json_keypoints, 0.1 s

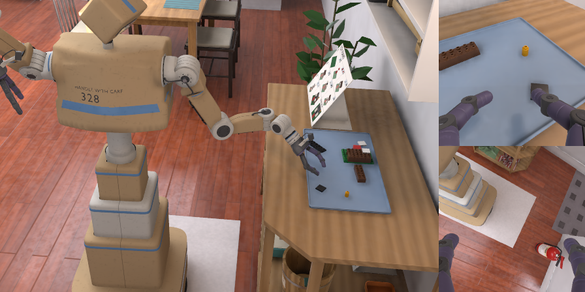R 370 -193 1286, 2 40 -92, 92 36 18, 126, tips 0 -74 146, 0 74 147. L 37 815 845, 40 69 -60, 87 -50 0, 47, tips 0 32 146, 0 -32 146. Base. Camera 1679 465 2058, -82 -3 -57, -5 100 2
{"right": {"points": [367.3, -241.3, 1396.4, 303.3, -219.7, 1273.2, 437.0, -167.1, 1299.6], "thumb": [0.0, -74.4, 146.1], "index": [0.0, 73.6, 146.7]}, "left": {"points": [-11.1, 731.8, 916.7, 66.3, 798.4, 845.3, 8.2, 832.0, 845.2], "thumb": [0.0, 32.2, 146.1], "index": [0.0, -31.5, 146.5]}, "base": [0.0, 0.0, 0.000]}

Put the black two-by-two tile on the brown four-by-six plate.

{"right": {"points": [367.0, -241.3, 1396.4, 303.1, -219.6, 1273.2, 436.8, -167.0, 1299.7]}, "left": {"points": [19.6, 737.2, 896.3, 103.9, 795.7, 825.5, 49.3, 835.4, 825.6], "thumb": [0.0, 32.3, 146.0], "index": [0.0, -32.3, 146.4]}, "base": [-0.1, -0.1, 0.000]}
